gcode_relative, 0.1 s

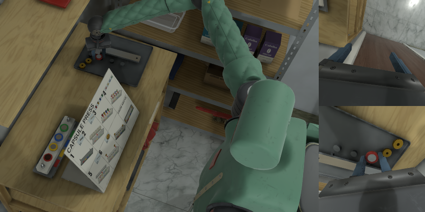R 772 -631 62, 0 0 -100, 84 54 0, 36. L 887 231 209, 0 0 -100, 0 100 0, 110. Base. Camera 288 567 1635, 7 -54 -84, -96 -27 10

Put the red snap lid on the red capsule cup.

T1 G91 G1 X0.1 Y22.2 Z5.2 A0.0 B0.0 C0.0 S34.1
